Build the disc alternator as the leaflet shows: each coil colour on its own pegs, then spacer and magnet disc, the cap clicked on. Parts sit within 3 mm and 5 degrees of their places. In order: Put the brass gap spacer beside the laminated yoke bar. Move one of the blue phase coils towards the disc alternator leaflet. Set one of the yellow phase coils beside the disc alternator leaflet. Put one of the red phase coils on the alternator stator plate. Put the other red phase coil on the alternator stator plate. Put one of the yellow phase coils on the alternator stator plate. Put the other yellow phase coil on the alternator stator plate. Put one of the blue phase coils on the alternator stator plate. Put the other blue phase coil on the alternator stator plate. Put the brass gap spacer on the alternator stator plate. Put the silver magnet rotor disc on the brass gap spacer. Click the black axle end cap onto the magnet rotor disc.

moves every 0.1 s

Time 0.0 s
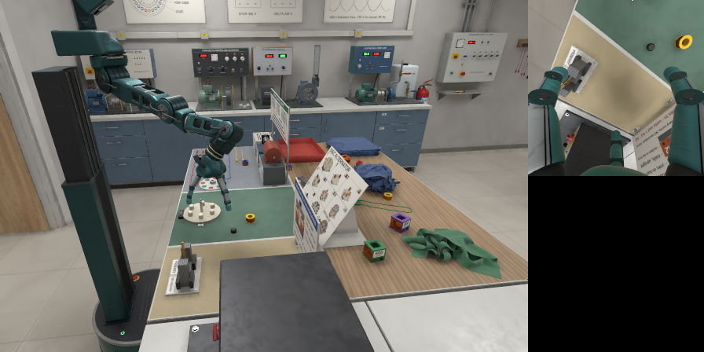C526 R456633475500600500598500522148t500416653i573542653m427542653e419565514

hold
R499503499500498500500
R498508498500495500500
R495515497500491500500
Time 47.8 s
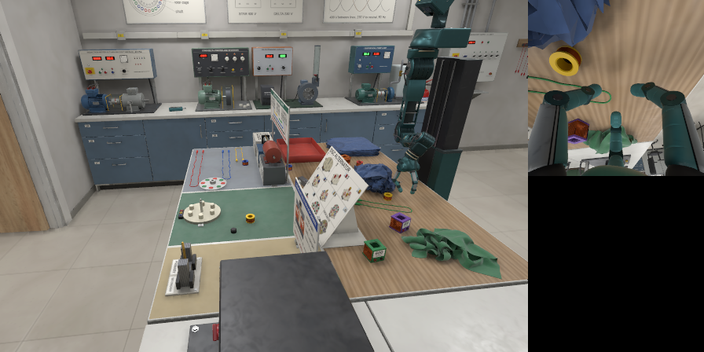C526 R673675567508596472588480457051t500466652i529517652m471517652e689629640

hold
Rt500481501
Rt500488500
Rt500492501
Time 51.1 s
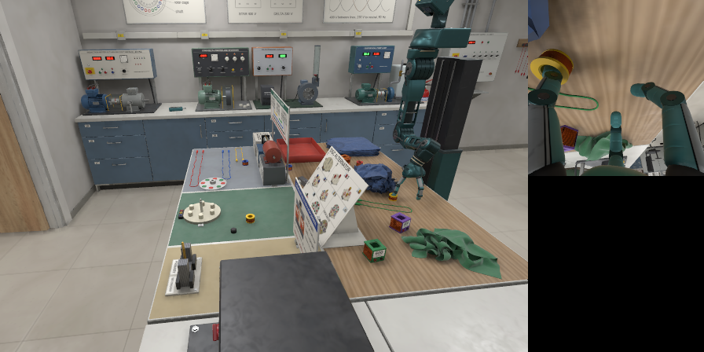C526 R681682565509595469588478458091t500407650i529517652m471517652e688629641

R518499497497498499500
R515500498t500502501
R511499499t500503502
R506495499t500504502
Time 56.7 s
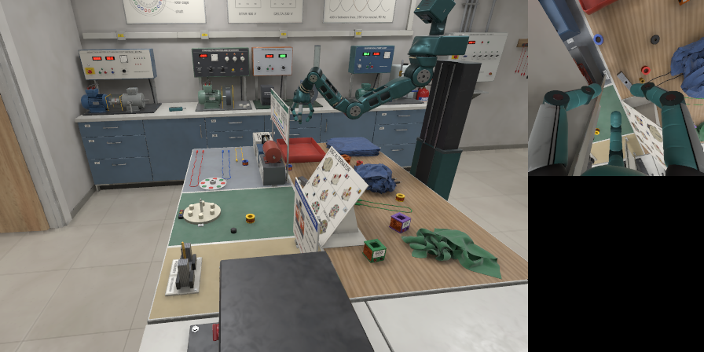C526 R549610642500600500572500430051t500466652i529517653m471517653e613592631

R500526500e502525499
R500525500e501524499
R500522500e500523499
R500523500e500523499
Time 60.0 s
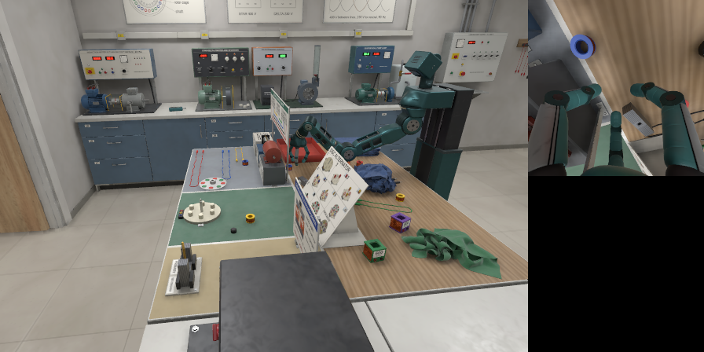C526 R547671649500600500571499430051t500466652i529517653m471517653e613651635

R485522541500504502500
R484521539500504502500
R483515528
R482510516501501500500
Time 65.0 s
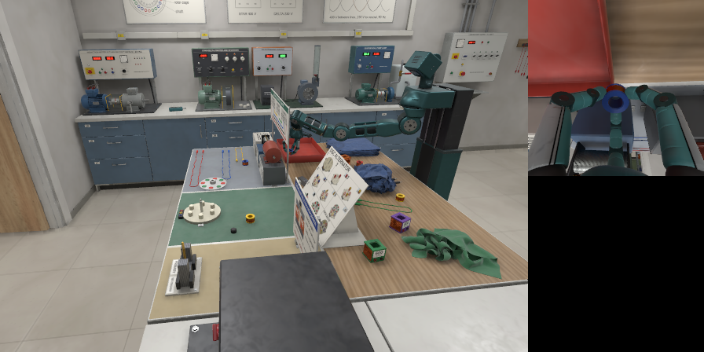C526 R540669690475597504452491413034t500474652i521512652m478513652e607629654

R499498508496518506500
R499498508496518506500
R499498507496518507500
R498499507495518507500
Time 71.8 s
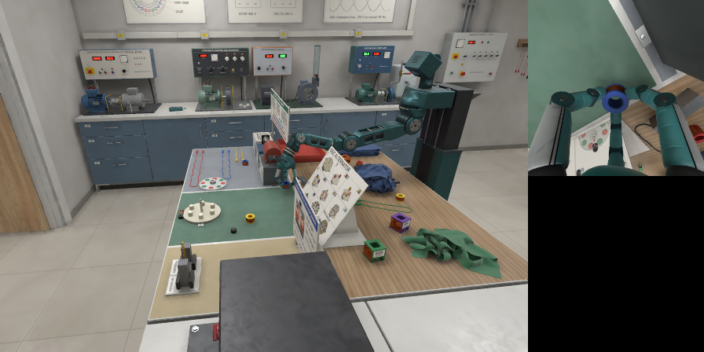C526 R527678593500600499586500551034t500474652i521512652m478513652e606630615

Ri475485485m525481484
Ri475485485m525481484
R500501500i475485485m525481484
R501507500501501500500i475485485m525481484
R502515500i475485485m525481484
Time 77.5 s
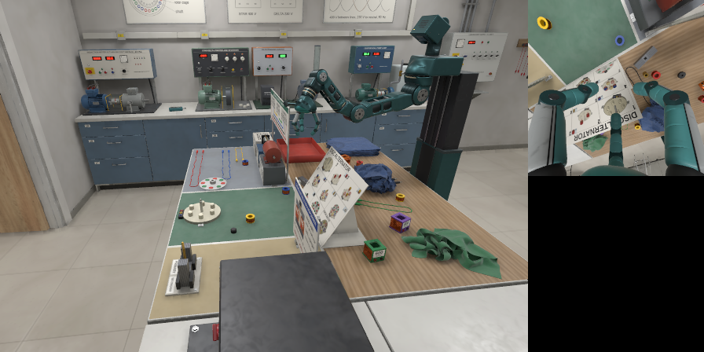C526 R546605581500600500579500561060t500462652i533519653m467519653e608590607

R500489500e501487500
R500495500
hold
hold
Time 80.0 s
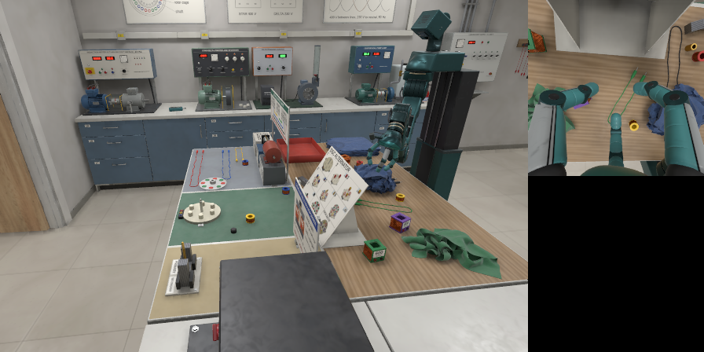C526 R624634541474596501530507595060t500462652i533519653m467519653e662636587

R547531504504487497500
R545532508504486495500
R544533512504485495500
R542533517503484494500
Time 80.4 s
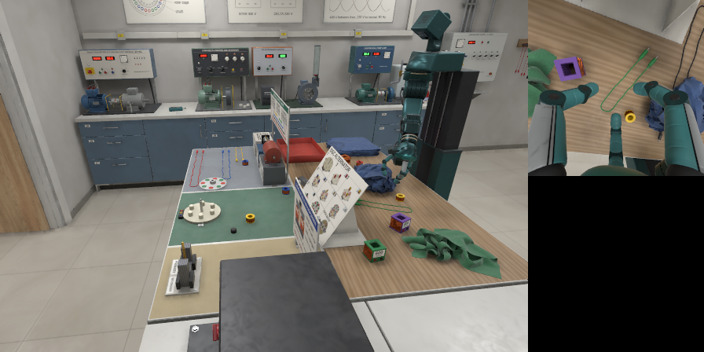C526 R643648544478598502511500599060t500462652i533519653m467519653e673645596

R540532521503483493500
R535532526503483493500
R530531529503482493500
R525530532502482492500
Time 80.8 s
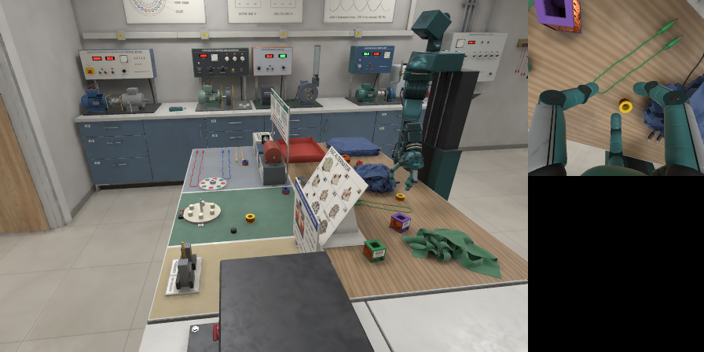C526 R659661554486599502485496599060t500462652i533519653m467519653e681652612

R521528534501482492500
R516525534500483492500
R512522532500484493500
R509517526500488495500
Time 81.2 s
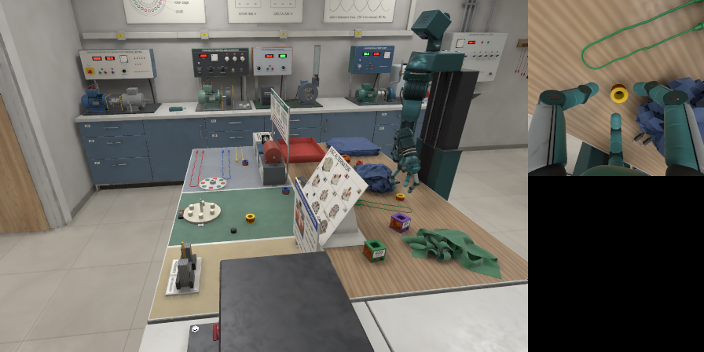C526 R666672568496600500461498592060t500462652i533519653m467519653e687654630

R506512518500492496500
R503507509500495498500
R500503503500498499500
hold
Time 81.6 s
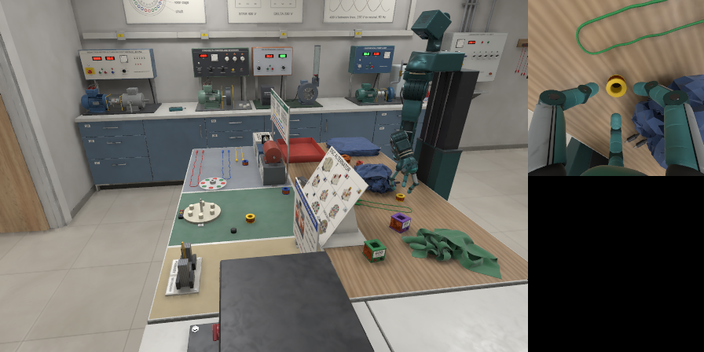C526 R668675573500600500453500588060t500462652i533519653m467519653e690654635

hold
R500510500t500502500i497499500m503498500
R500521501t500504500i496497500m505497500
R500525501t500504500
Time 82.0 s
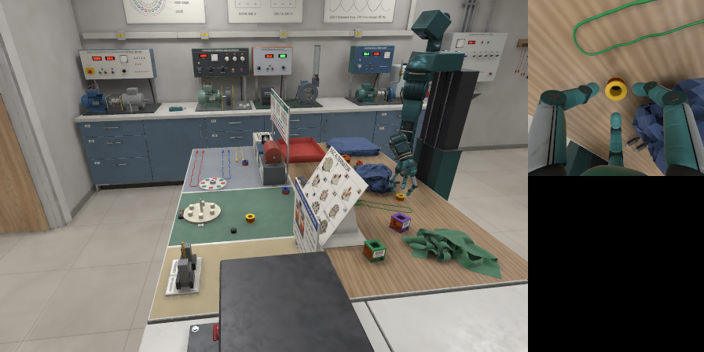C526 R668679573500600500453500589056t500464652i531518653m469518653e691654637

R500521500t500504500i496497500m505497500
R500515500t500504501i496497500m505497500
R500509500t500504501i496497500m505497500
R500504500t500505500i496497500m505497500
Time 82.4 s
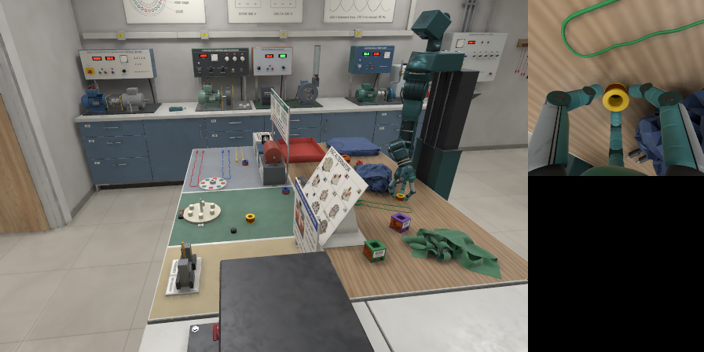C526 R668686573500600500454500589044t500469653i526515653m475514653e693654640

Rt500506500i496497500m505497500
Rt500506500i496497500m505497500
Rt500501500i499500500m502499500
Rt500508496i489494495m511493494
Rt500516492i479488489m521488488
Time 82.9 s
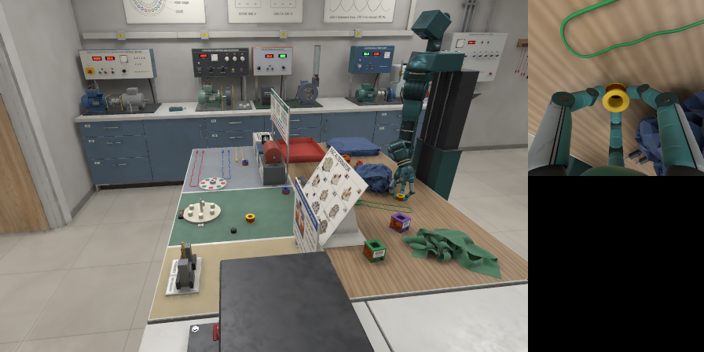C526 R668686573500600500454500589035t500473652i523513652m479512653e693654640

Rt500522489i473484484m528484483
R500499500m526485484
R500496500t500518492i477487487m523487486
R499488500t500514494i482489491m519489490
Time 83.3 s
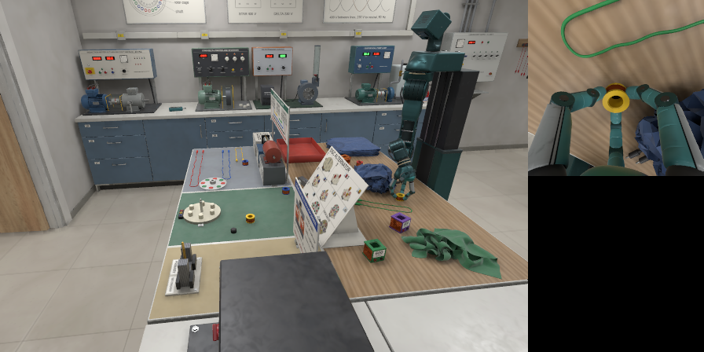C526 R668685573500600500454500589034t500474652i522513652m479512652e693654640

R497479499
R492468497497502501500
R485460495495503501500t500517493i479488489m521488488
R474457492491505502500t500519492i476486487m524486486
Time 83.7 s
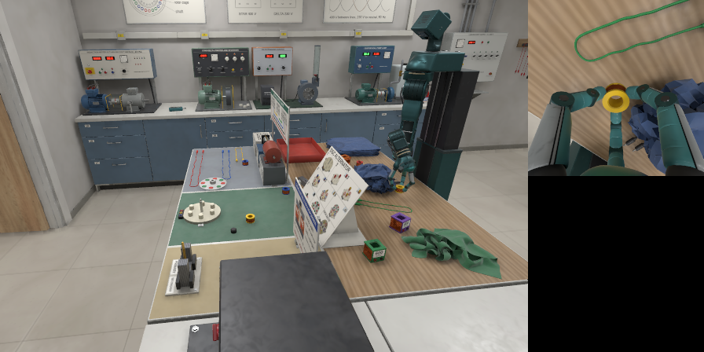C526 R663671572499600494456505590034t500474652i522513652m479512652e690654634

R464460489488506502500t500521491i474485485m526485484
R457466491485508502500
R453470495484510502500
R451475504484511502500
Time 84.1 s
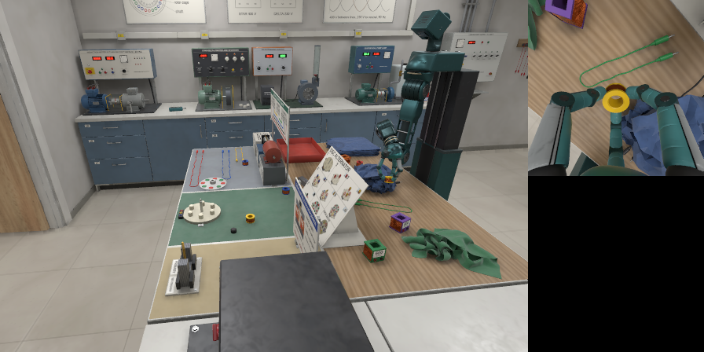C526 R645657568494596473467524591034t500474652i522513652m479512652e681654626

R452479513485512501500
R454485525487513500500
R457490535489514499500
R460495541492514497500
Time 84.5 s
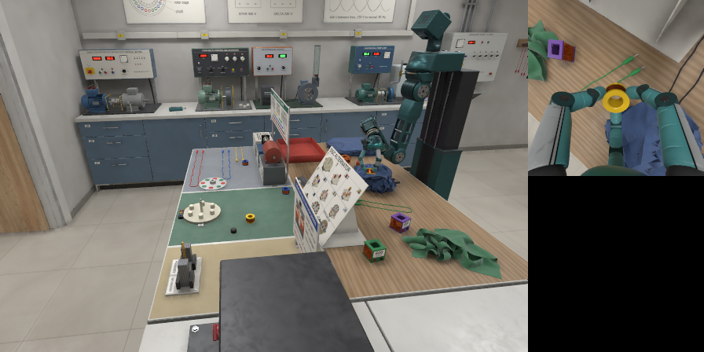C526 R626651579489590457485541590034t500474652i522513652m479512652e676653629

R462498543494514496500
R461501542497514495500
R459504540500514495500
R455506535503514494500
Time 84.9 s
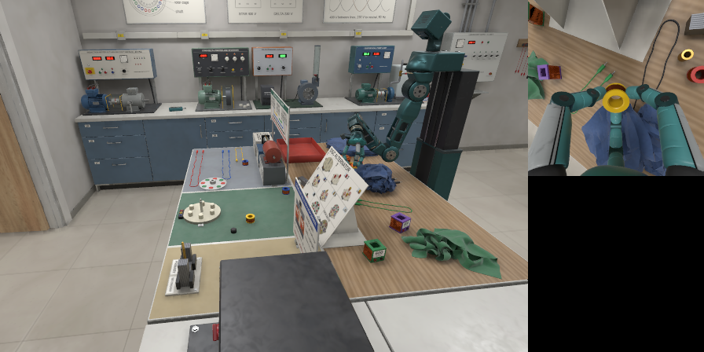C526 R609652595487589456506545589034t500474652i522513652m479512652e669652633

R452508530505515493500
R449510523506515493500
R447512517507514493500
R445514510509514493500
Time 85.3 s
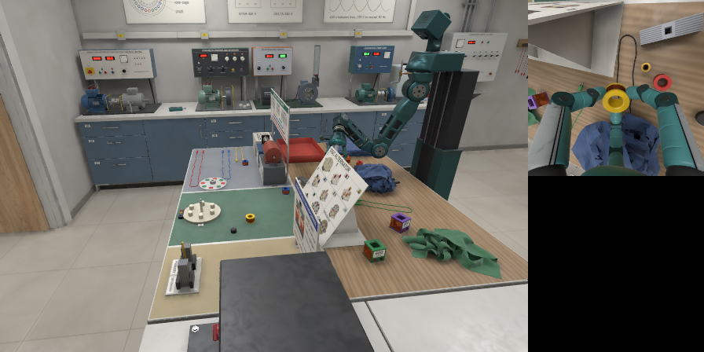C526 R587656605489593466529536589034t500474652i522513652m479512652e655647635

R444516503510513494500
R445518497511513494500
R446520493511513494500
R447523489511512495500
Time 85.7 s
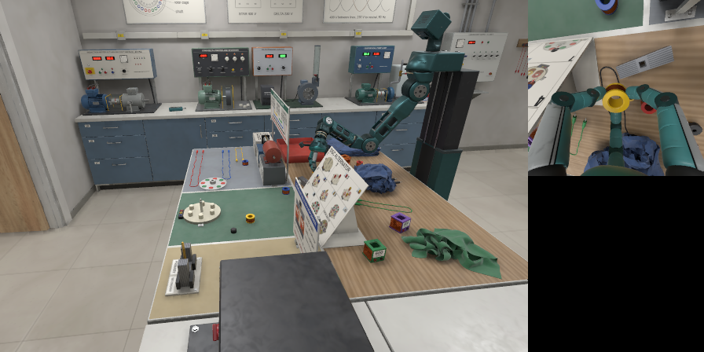C526 R565665604494598481548519586034t500474652i522513652m479512652e639639632

R449525485512511495500
R454525483511510496500
R460523482510509497500
R470520485508507498500
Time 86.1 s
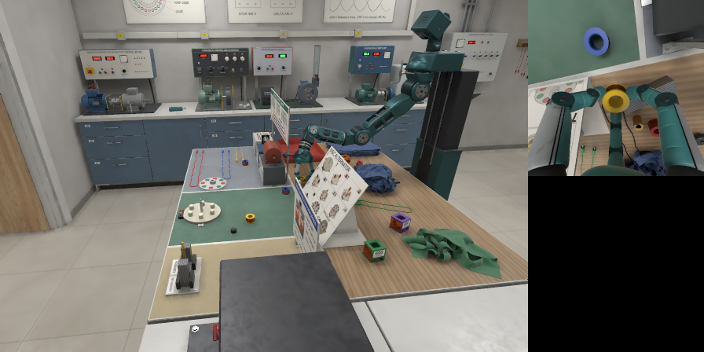C526 R547675599500600496560503580034t500474652i522513652m479512652e624625625

R479515487506504499500
R489508492
hold
R500500498
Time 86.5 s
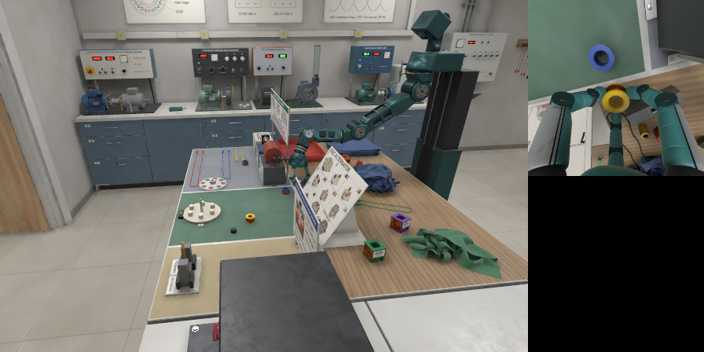C526 R542678596500600500562500579034t500474652i522513652m479512652e618617621

hold
R500501499
R501508498
R502515498
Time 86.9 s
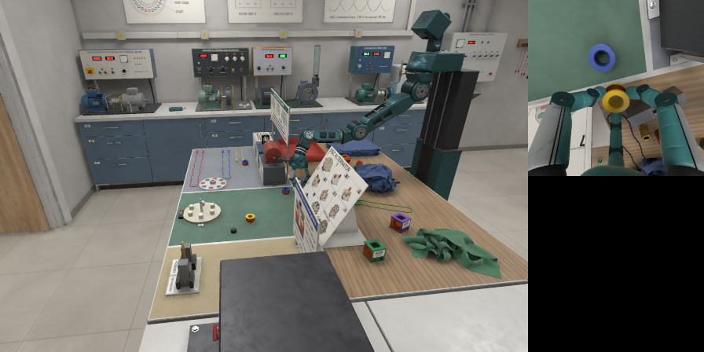C526 R543680596500600500562500579034t500474652i522513652m479512652e619617621

R502518498
R501516499
R500512500
R500508500
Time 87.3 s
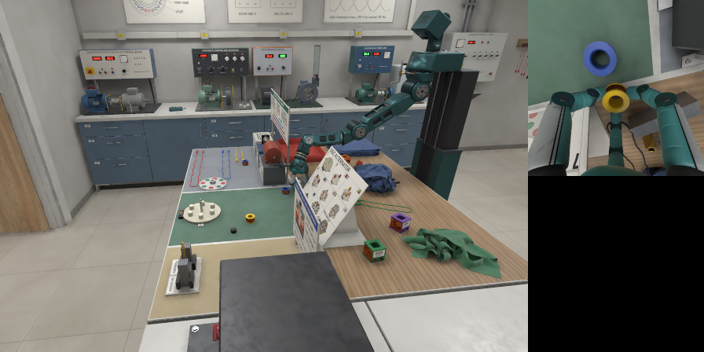C526 R543686596500600500562500579034t500474652i522513652m479512652e618616620

hold
hold
hold
R501500500500501500500
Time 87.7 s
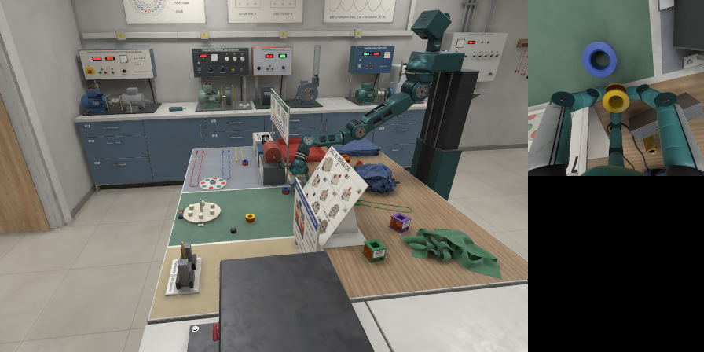C526 R543687596500600500562500579034t500474652i522513652m479512652e618616620

hold
hold
R500499500t500517493i478488489m522488489
Rt500506498i491495497m509495497
R500498500t500499500i501500500m499500500
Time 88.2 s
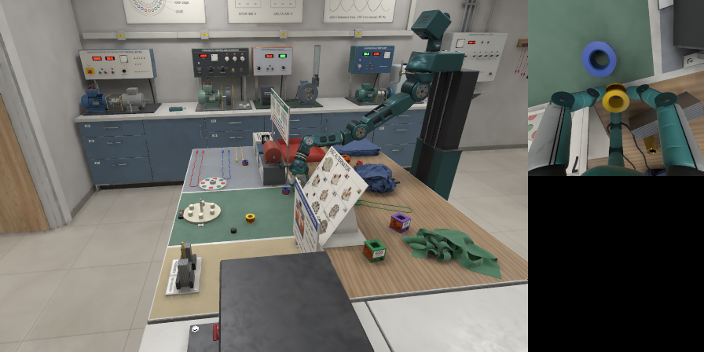C526 R543687595500600500562500578034t500474652i522513652m479512652e618617620

R500496500t500499500
R500489501t500499500i501501500m499501500
R502480501t500498499i501501499m499501499
R508468503t500495500i504502500m495503500
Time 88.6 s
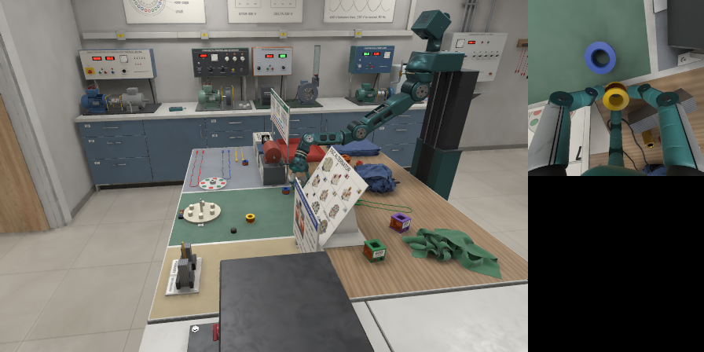C526 R543682596500600500562500578039t500471652i524514652m477513653e619618621

R517462505501501500500t500490500i509505500m489506500
R530465510501503500500
R541472514501505499500
R548481520501507499500m498501500
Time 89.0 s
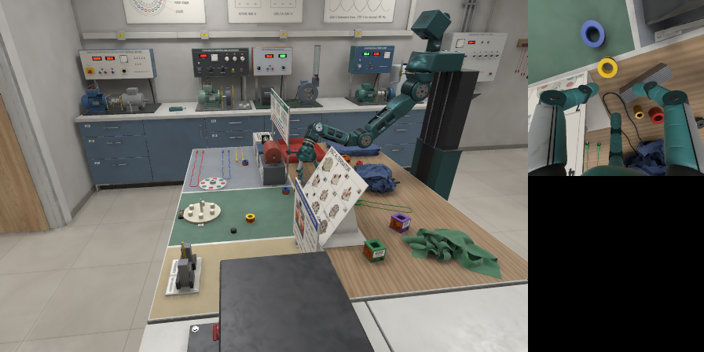C526 R554668599499600501565500576059t500462652i532519652m467519653e629630623

R550487526501509499500
R549493532501510498500
R545495537500512498500
R541497541500513499500
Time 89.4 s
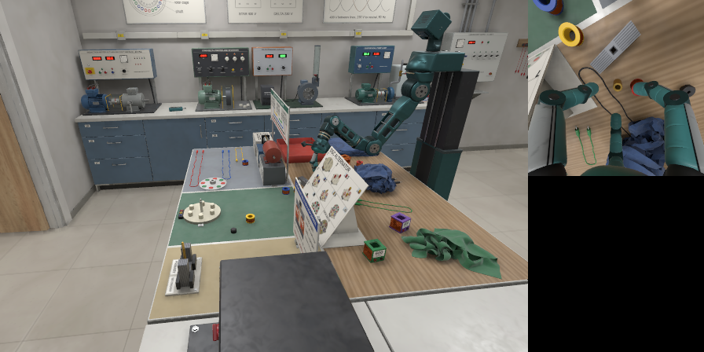C526 R574664612499600501575500566060t500462652i533519652m467519653e643641628

R539498543499514499500
R537498545499515499500
R536497547499517498500
R535497548499518498500
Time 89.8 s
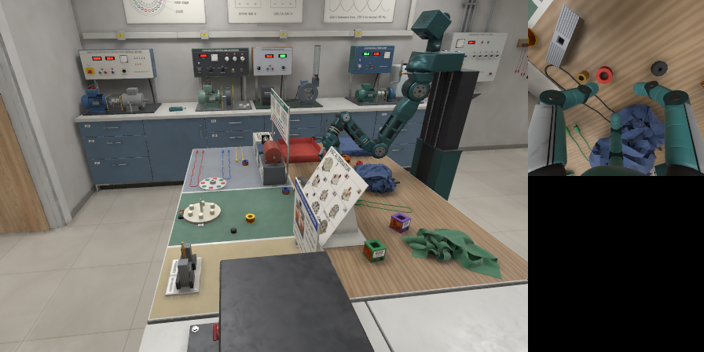C526 R590662631499600499588501548060t500462652i533519652m467519653e655648635

R534497547499518499500
R535496547500519499500
R535495546500520499500
R535496544500520499500
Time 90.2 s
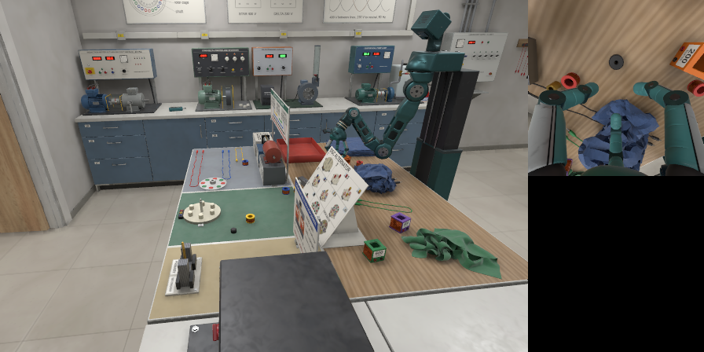C526 R604660650499600498597501523060t500462652i533519652m467519653e665651640

R535496542500520499500
R534498539500520499500
R533500536501520499500
R534503532501520498500
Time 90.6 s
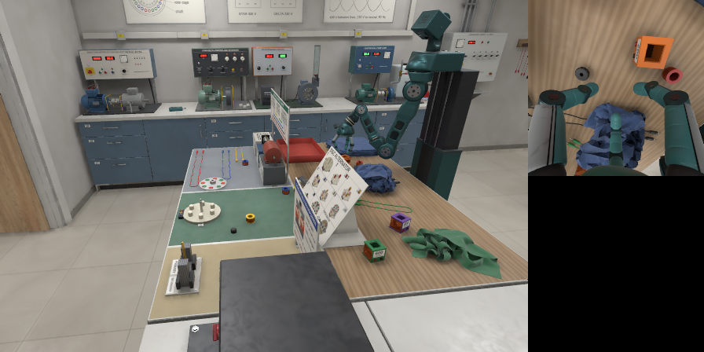C526 R618659666499600498600501494060t500462652i533519652m467519653e672652643

R533505529501521499500
R532509525501521499500
R532512522501520499500
R532516518501520499500
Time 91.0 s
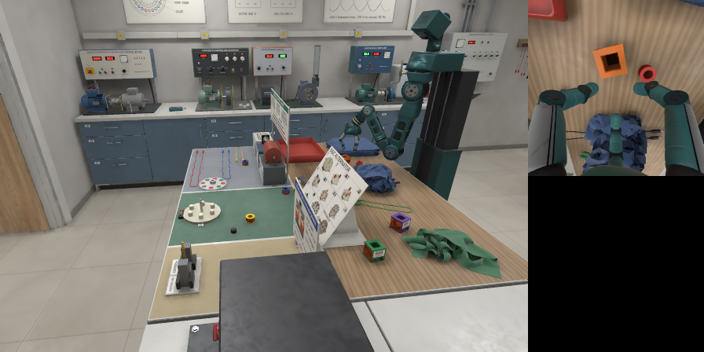C526 R631662677499600498594500465060t500462652i533519652m467519653e680653640

R531519515501520499500
R529522510501519499500
R527523506501517499500
R521521503501513499500
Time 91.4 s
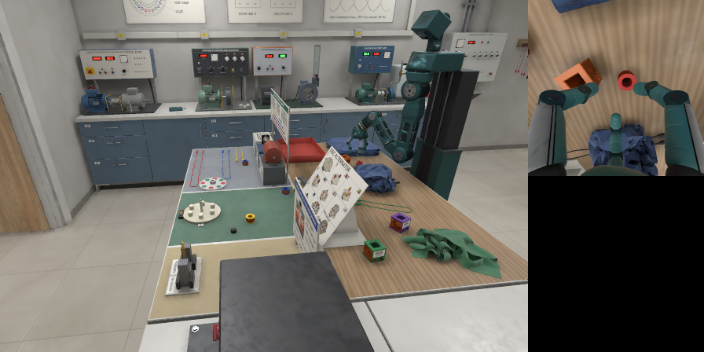C526 R644671682499600499581500441060t500462652i533519652m467519653e689654631

R515516502501510499500
R508509501
R503503500501502500500
R500500500
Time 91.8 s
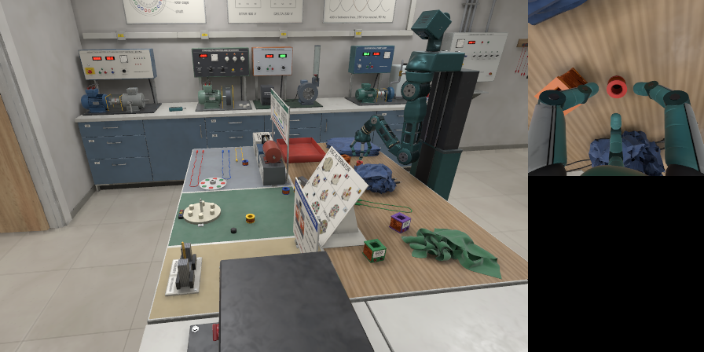C526 R648675682500600500575500434060t500462652i533519652m467519653e693654626

hold
R500501500t500501500i498499500m502499500
R500510499t500504500i496498500m505497500
R501520498
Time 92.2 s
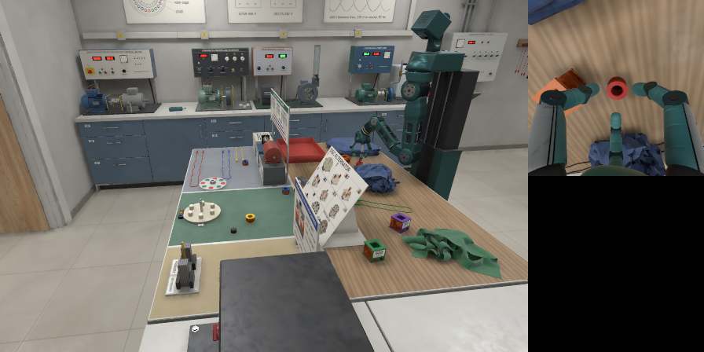C526 R648678682500600500575500434055t500464652i531518652m470517653e694654625

R501523498t500504500i496498500m505497500
R501521499t500504500i496498500m505497500
R500515500t500504500i496498500m505497500
R500509500t500504500i496498500m505497500
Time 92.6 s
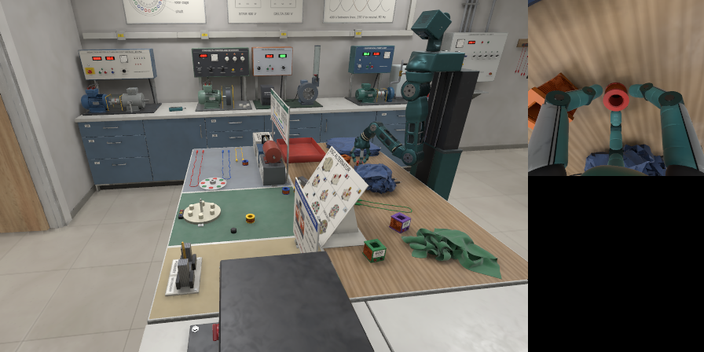C526 R648686682500600500575500434044t500469652i527515652m475514653e697653621

R499504501t500504500i496498500m505497500
Rt500504500i496498500m502499500
R500500500t500504500i496498500m500500499
Rt500504501i501500500m499501500
Rt500505498i491495496m510494496
Rt500512495i483490492m519489491
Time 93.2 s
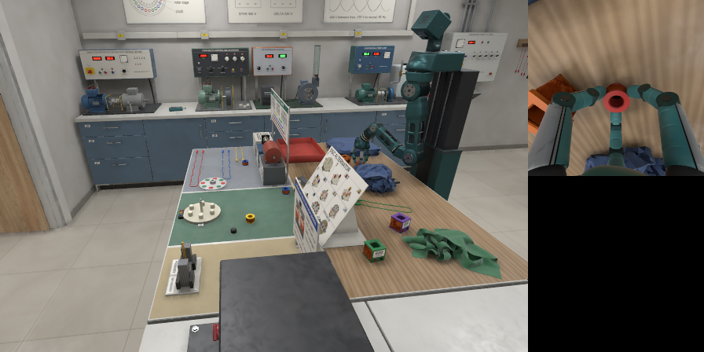C526 R648686682500600500575500434037t500474653i524514652m478513652e697653620

Rt500514493i479488490m522488489
R500499500i481489491m520489490
R500497500
R500491501
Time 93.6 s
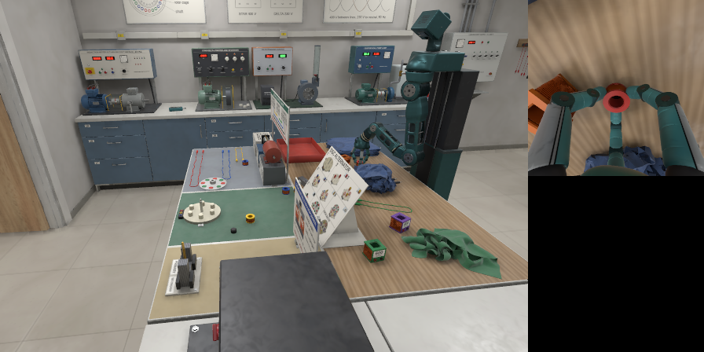C526 R648686682500600500575500434034t500475652i523513652m479512652e697653620

R499484502
R495478510500498500500
R490474519500496500500t500514494i480489490m521488489
R485470526500495500500t500516493i477487488m523487487
